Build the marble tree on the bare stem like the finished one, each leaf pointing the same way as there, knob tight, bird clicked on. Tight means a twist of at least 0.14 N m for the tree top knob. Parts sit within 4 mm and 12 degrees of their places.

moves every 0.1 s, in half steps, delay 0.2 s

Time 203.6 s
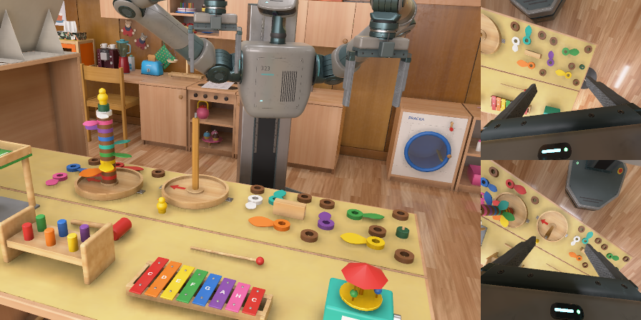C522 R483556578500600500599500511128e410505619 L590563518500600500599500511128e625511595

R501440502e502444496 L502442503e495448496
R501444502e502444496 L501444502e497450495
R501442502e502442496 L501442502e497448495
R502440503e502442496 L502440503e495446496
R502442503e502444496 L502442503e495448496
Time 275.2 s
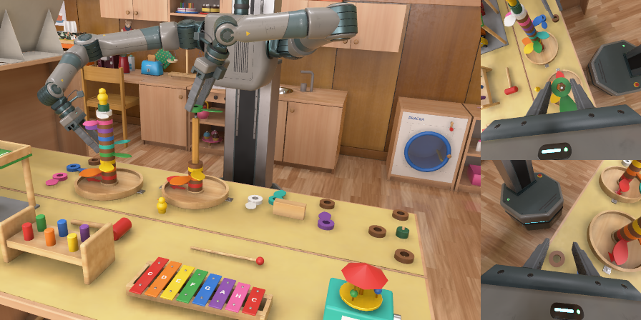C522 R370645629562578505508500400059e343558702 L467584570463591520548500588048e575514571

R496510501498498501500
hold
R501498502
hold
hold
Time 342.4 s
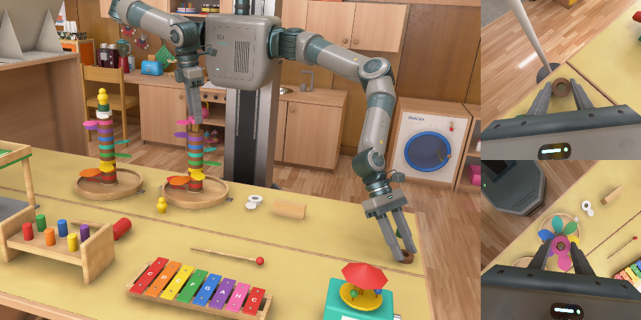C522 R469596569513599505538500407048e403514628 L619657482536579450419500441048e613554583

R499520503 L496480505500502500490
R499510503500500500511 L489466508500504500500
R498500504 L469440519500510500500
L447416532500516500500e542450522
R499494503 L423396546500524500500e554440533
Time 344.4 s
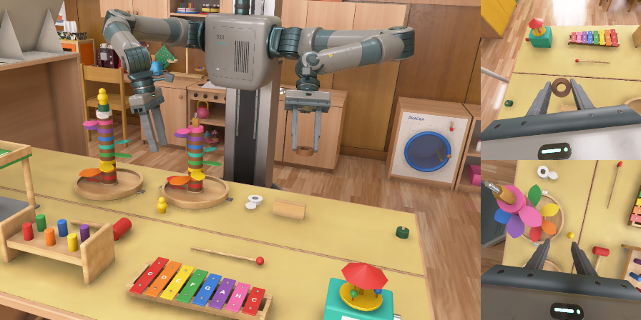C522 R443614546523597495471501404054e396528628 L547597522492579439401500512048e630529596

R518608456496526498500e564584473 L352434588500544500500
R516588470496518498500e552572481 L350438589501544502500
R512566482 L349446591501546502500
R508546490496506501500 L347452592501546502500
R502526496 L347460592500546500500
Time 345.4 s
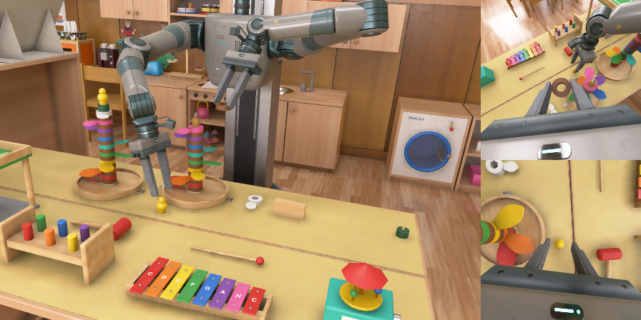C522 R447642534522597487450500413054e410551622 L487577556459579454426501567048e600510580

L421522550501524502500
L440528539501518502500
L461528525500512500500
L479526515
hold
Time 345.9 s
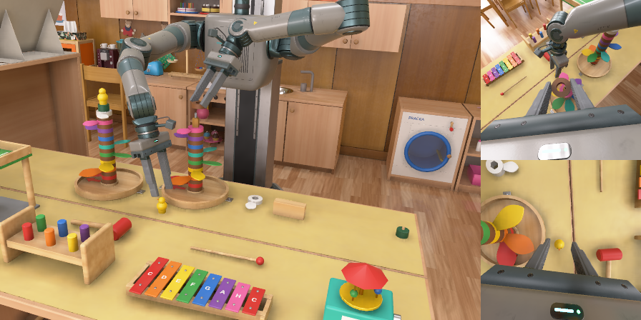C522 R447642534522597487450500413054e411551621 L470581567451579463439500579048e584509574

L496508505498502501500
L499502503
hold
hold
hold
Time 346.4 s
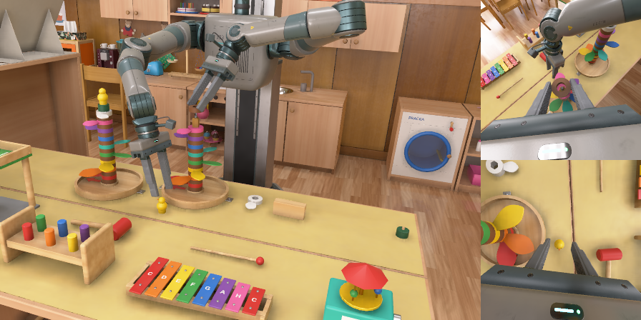C522 R447642534522597487450500413054e411551621 L468584568450579464441500581048e581511573

hold
hold
hold
L499500503
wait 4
L497506502
L496514501
L496522501
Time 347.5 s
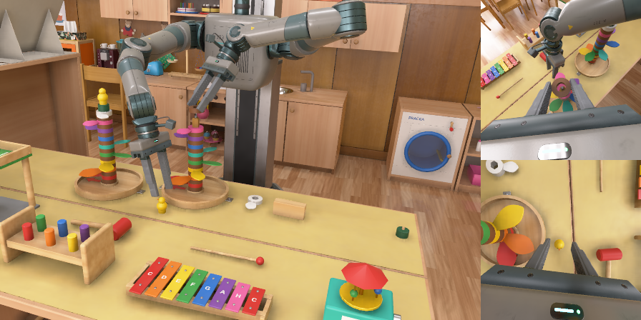C522 R447642534522597487450500413054e411551621 L468584568450579464441500581048e582512573

L496524501
L497524502
L499526503
L499532503
L499538503
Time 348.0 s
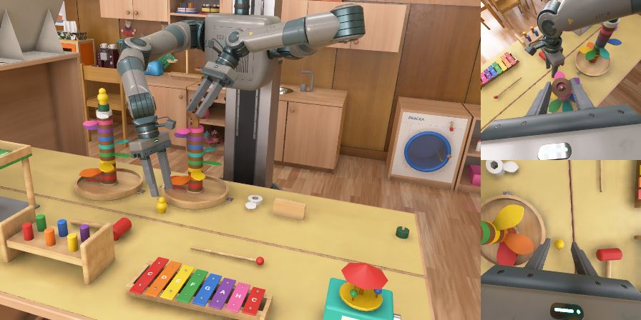C522 R447642534522597487450500413054e411551621 L467589568450579464441500581048e580514572

L499538503
L499532503
L499520503
L499510503500500500510
hold
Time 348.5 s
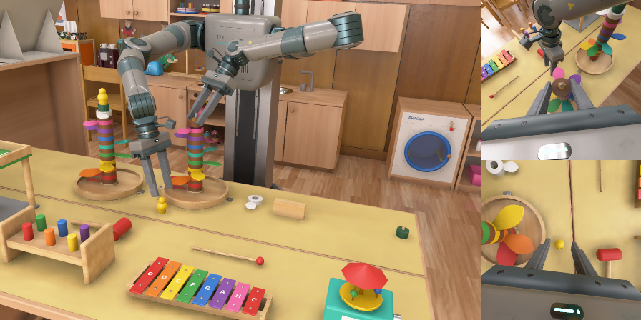C522 R447642534522597487450500413054e411551621 L467596568450579464441500581048e580520570

L499496503
hold
L499492503
L508484509
L522472514
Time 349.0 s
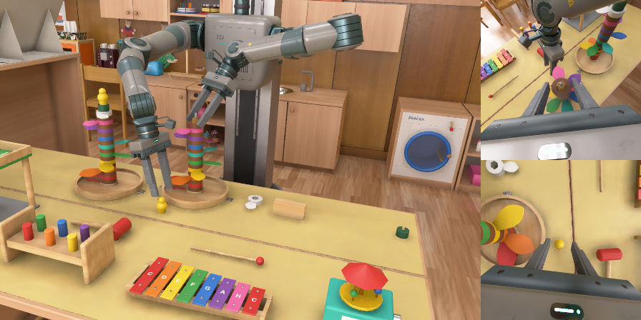C522 R447642534522597487450500413054e411551621 L467596568450579464441500581058e579521570

L550462516e551470521
L576464511500498500500e581478529
L590504482500496500500
L592554450500494500500
R499498503 L586598428502490499500
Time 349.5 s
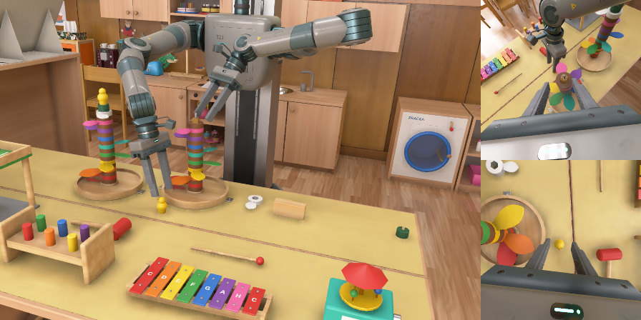C522 R447642534522597487450500413054e411551621 L476591570450578463441500581058e587517573

L584622425500486500500
L588632437499480498500
L595634454499476498500
L602634475499472498500
L606632492500468500500
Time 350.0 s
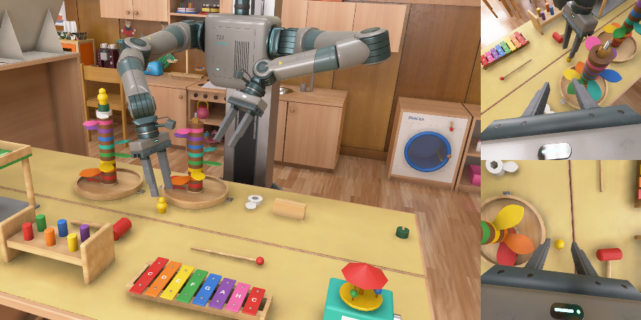C522 R447642534522597487450500413054e411551621 L493612556454579459434500575058e604530578

L602624507500468500500
L591614515500470500500
L572598516499476498500e521562520
L552584515499482498500e508550511
L531562510e502536506
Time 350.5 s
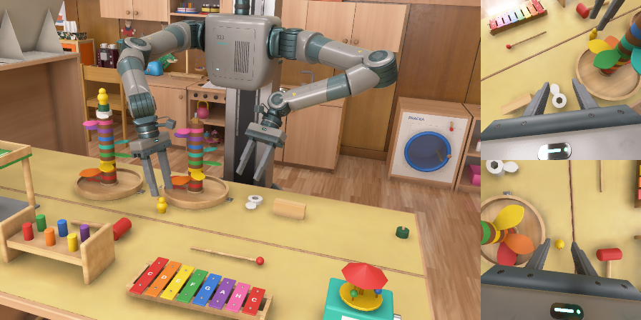C522 R447642534522597487450500413054e411551621 L513638555463579451420499560058e615548584

L516544506498494501500e497526502
L506524505
hold
L499502503
hold
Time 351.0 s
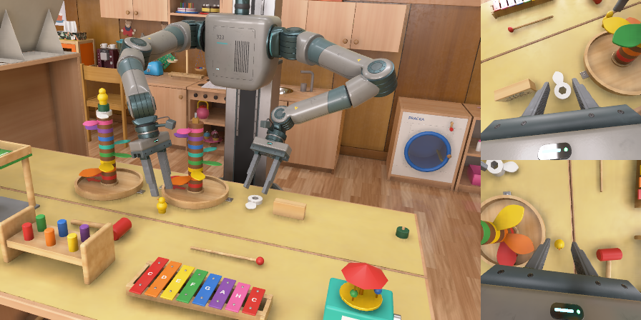C522 R447642534522597487450500413054e411551621 L519649556466579448416500554058e616556585

hold
L499516503
L501532504
L501542504
L501540504
L499530503
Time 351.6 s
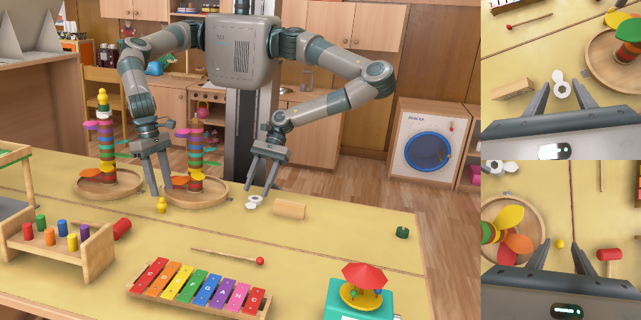C522 R447642534522597487450500413054e411551621 L519652557466579448416500554058e616557585

L499520503
hold
L499504503500500500460
L499498503499500498460
L499496503499500498490
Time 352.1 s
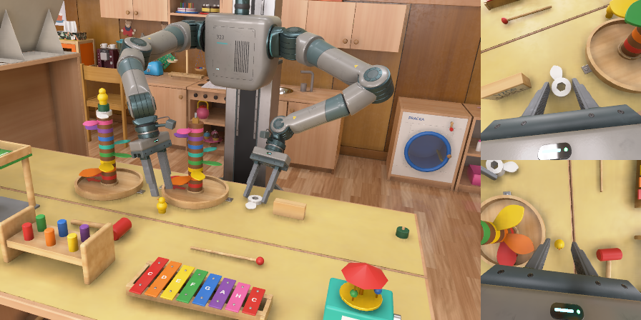C522 R447642534522597487450500413054e411551621 L519658557466579448416500554054e614561585

L499496503500500500490
L498492501500500500490
L498482501
L494466499
L485434496500496500500
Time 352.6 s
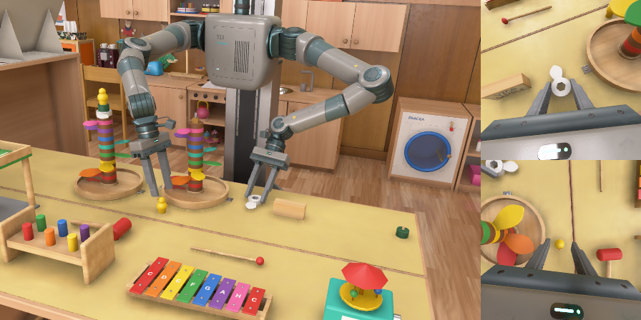C522 R447642534522597487450500413054e411551621 L519657557466579448416500554048e614561585

L473402489500492500500
L459372482500488500500
L444354478500484500500e451428461
L434346478500480500500
L427342480499478498500
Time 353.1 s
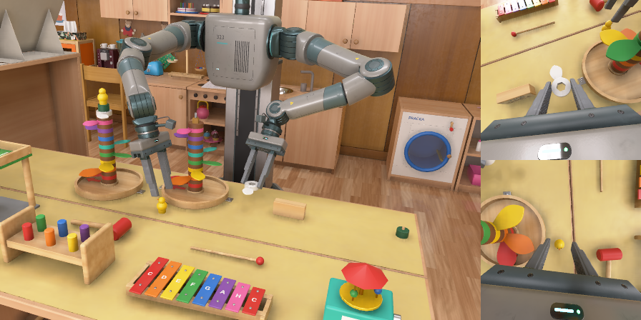C522 R447642534522597487450500413054e411551621 L514641555468579447414500551048e613555583

L425342484501476497500
L422344489499476498500
L417346497500474500500e385406461
L416348505500474500500
L412354517500472500500
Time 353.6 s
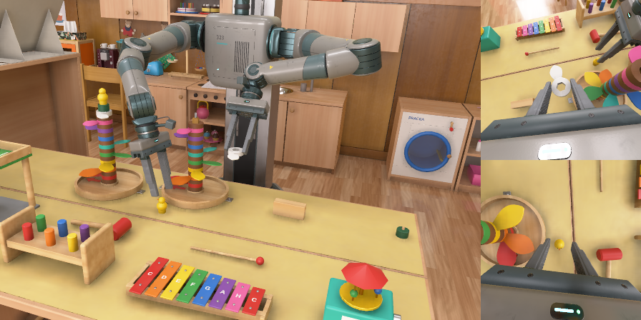C522 R447642534522597487450500413054e411551621 L500610551478579443407500536048e598538574

L408364532500470500500
L407384548499468498500
L411408562499468498500
L419442569499470498500e350446505
L430474571500474500500e361456514
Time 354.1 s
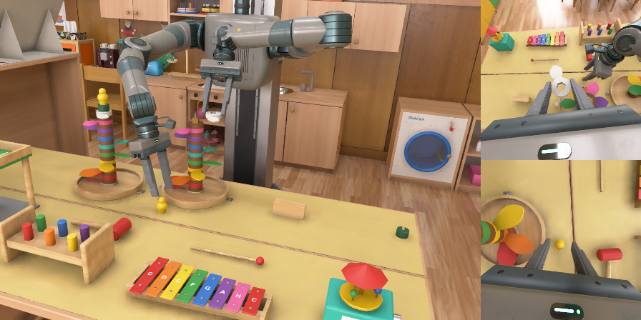C522 R447642534522597487450500413054e411551621 L482583555490579440401500516048e571519569

L446504559498480501500e389462516
L465526544498486501500e419482513
L481532525
L490530514
hold
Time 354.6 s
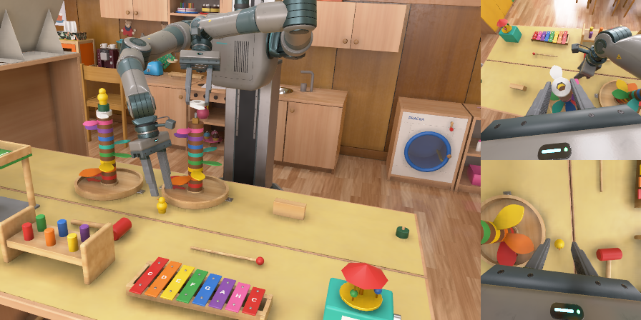C522 R447642534522597487450500413054e411551621 L470580567500578438400500501048e545510571

L498508504
L499502503
hold
hold
hold
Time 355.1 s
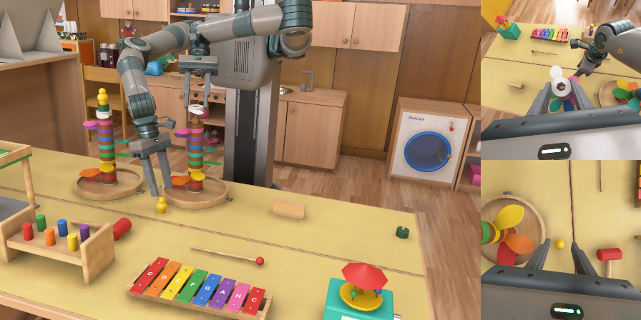C522 R447642534522597487450500413054e411551621 L469584568500579438400500500048e542511571

L500504500500498500500
L500512500
L500518500
L500520500
L501522502
L499522503
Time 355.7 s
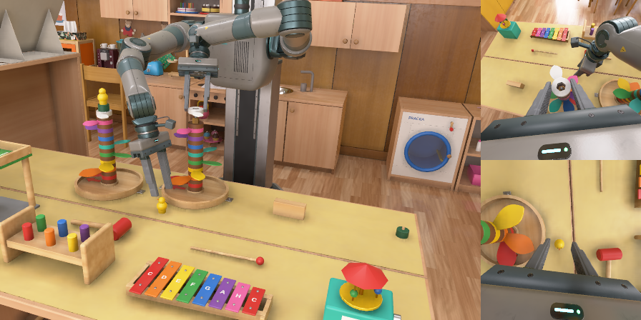C522 R447642534522597487450500413054e411551621 L469586567500579438400500499048e541512571

L499522503
L499522503
L501522502
L501520502
L501514502
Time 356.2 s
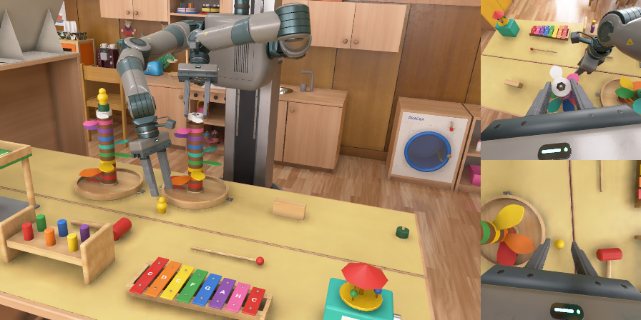C522 R447642534522597487450500413054e411551621 L469591567500579438400500499048e540515570

L499506503500500500511
hold
L499496503
L499494503
L501490504
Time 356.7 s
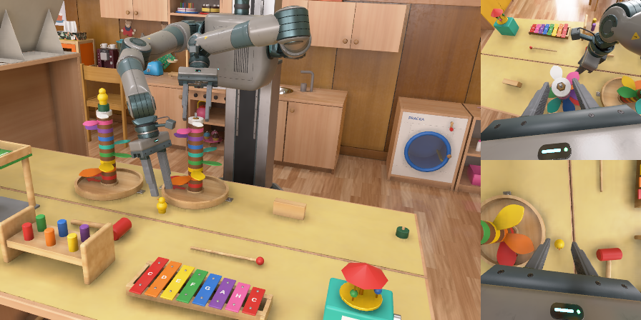C522 R447642534522597487450500413054e411551621 L469593567500579438400500499059e540517570

L502482513
L510472525502496499500
L537460535504482499500e502456510
L572458537508464502500e520428518
L612474517512446504500e551422518
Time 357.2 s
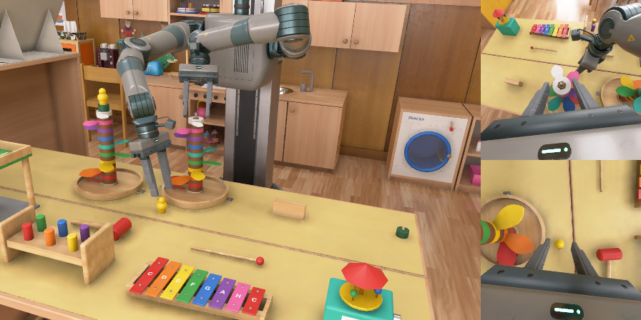C522 R447642534522597487450500413054e411551621 L470590569501579439400500498059e540516570

L641498492517432503500e585454507
L658520468518424505500e617494494
L663536455519420506500
L663546447518420509500
L660550443515422511492
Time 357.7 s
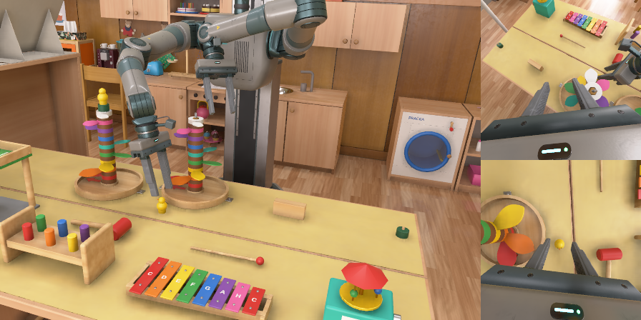C522 R447642534522597487450500413054e411551621 L494588569521585451409499459059e551505572

L657552442512424511500
L654552442511426512500e647552519
L653552443509426513500
L651552441507428514500
L650552442506428515500
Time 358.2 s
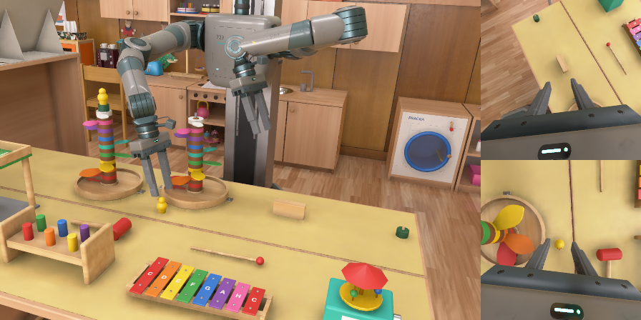C522 R447642534522597487450500413054e411551621 L526599557534591477443500418051e582515572

L650552442504428517500e621550548
L649552441501428516500e607546550
L649550441501428516500e596544550
L649552441499428516500e587540552
L649552441497428517500
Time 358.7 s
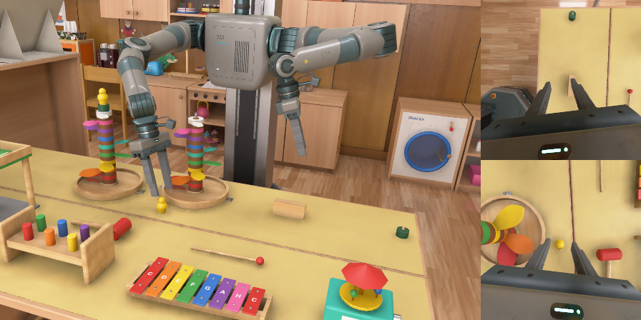C522 R447642534522597487450500413054e411551621 L556610545529596498491500400051e609526581

L647552439494428516500
L646550437491428516500
L645552436490428514500
L645552436489428515500
L645554436488428514500e521526520
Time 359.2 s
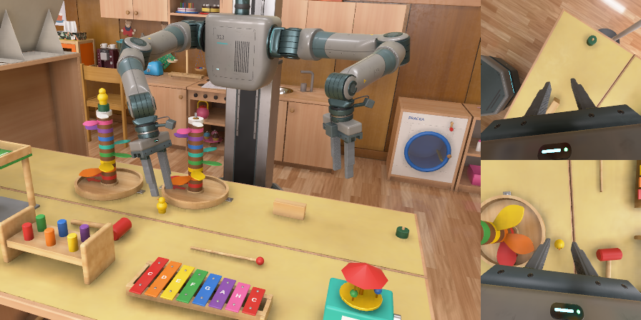C522 R447642534522597487450500413054e410551621 L586621532516598508541501409051e625534591

L642556435486428512500
L635558438487432509500
L621558443486440507500
L598556451486450505500
L576552462488462504500
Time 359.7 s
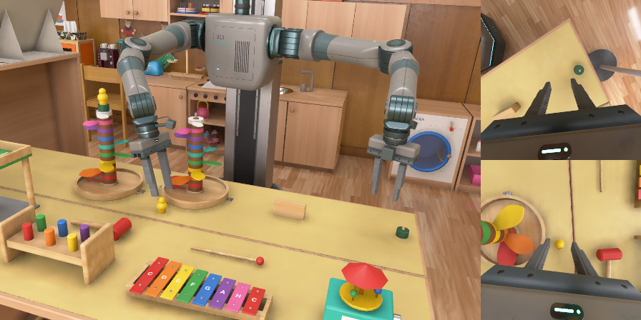C522 R447642534522597487450500413054e410551621 L617635518502600505582501443051e630541595

L549544476491476501500
L527536486494486499500
L510522493
hold
hold
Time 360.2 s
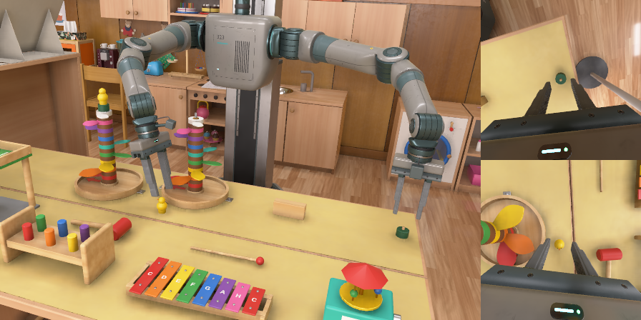C522 R447642534522597487450500413054e410551621 L628643513500600500591500459051e628546593

hold
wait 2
L497514502
L497534502
L495554503e474528479
L497562502e468530478
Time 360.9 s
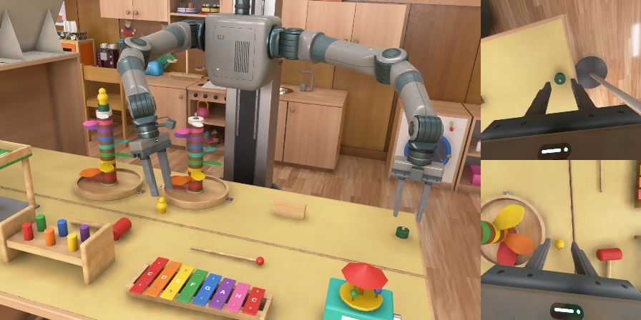C522 R447642534522597487450500413054e410551621 L628645512500600500591500459051e627547593

L497558502
L499548503
L499532503498500501500
L499518503
L499506503
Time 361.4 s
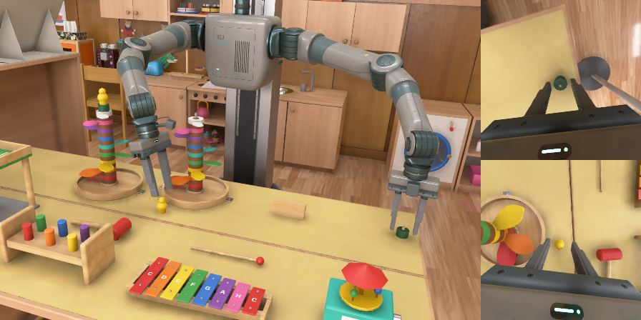C522 R447642534522597487450500413054e410551621 L628656512500600500591500459051e623552590

L498500504500500500460
L497496502500500500460
L498494504500500500460
L499494503500500500490
L499490503500500500490
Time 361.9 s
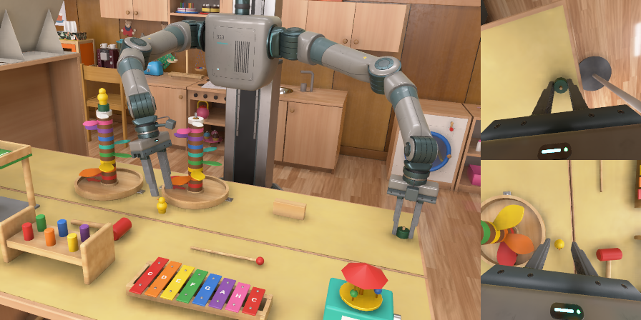C522 R447642534522597487450500413054e410551621 L628659512500600500591500459034e622554589

L495480503500498500490
L487464506500496500500
L466436514500492500500
L441410524500486500500
L411390533500480500500
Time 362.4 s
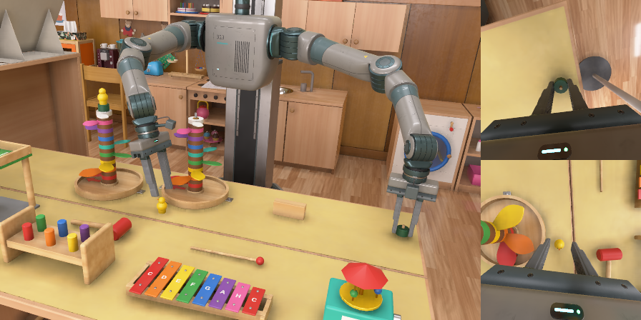C522 R447642534522597487450500413054e410551621 L627657512500600500592500460034e623553590

L392382541500474500500
Re509506496 L377382547500470500500e524448520
L369386550501466502500
L363390551501466502500
L363392551503466501500
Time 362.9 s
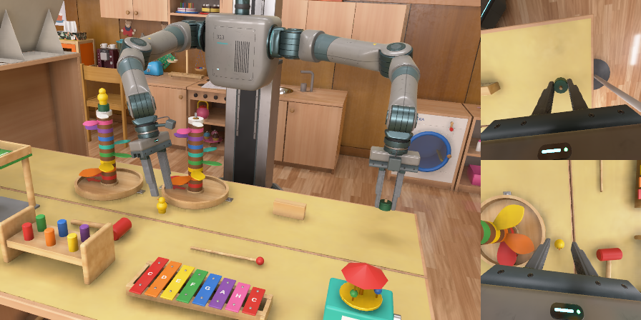C522 R447642534522597487450500413054e410551621 L610637518500600499596499473034e632542597

L358396552503466501500
L356398552503466501500e470458475
L354402553501464502500
L354404553501464502500
L352406554501464502500
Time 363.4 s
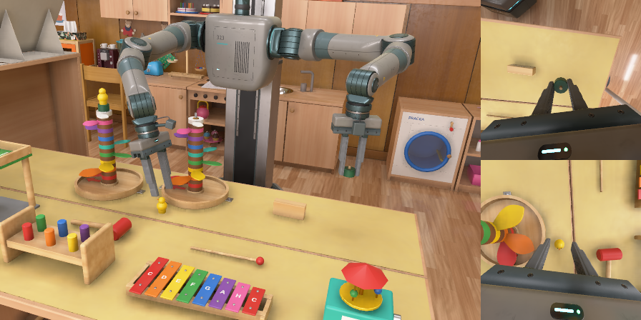C522 R447642534522597487450500413054e411551621 L582616528500600499600500497034e631534597

L351410555503464501500e432450452
L349414556503464501500
L347418557501464502500
L346422558500464500500
L343428558500462500500e397444450
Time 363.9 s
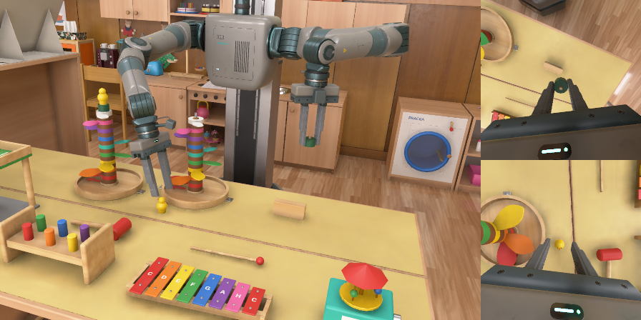C522 R447642534522597487450500413054e411551621 L553598538500600500598500522034e621524589

L341436559500462500500e386440452
L339442559501462502500e377442456
L340450557501462502500e372450460
L342458556501462502500e367454466
L351468555501464502500e369460472
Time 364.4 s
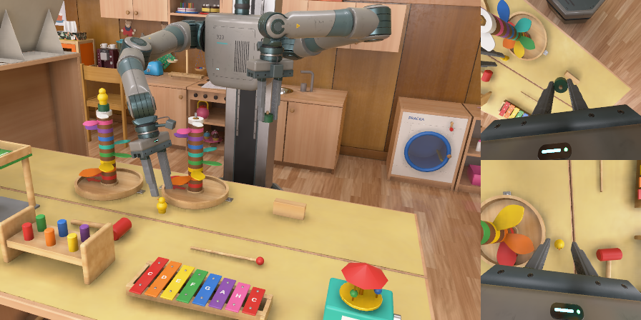C522 R447642534522597487450500413054e411550621 L521584549501600500589500546034e600513579

L360478554498466501500e373466479
L372488547498468501500e384476483
L384498544498472501500e392484488
L401508537501476502500e404492491
L417516531501480502500
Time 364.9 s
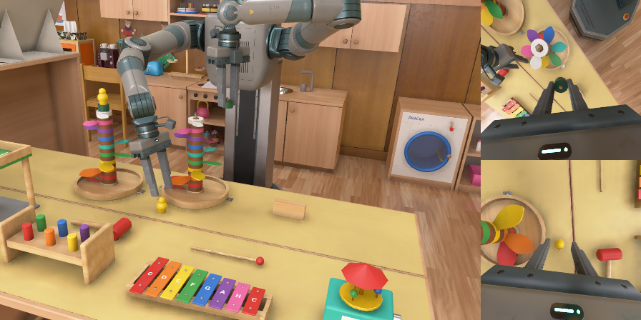C522 R447642534522597487450500413054e411550621 L492578559501600500574500567034e575504574

L435522526501484502500
L452526519498488501500
L470526513
L484524509
hold
